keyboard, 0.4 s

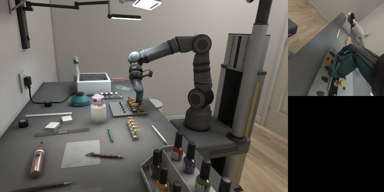R -11 313 828, 0 100 -3, 12 -3 -99, 14, tips 14 21 90, 15 59 92, 6 36 62. Base. Camera 1093, 1 31 95, 100 -4 0

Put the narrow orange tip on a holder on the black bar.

> d5 f15 s1
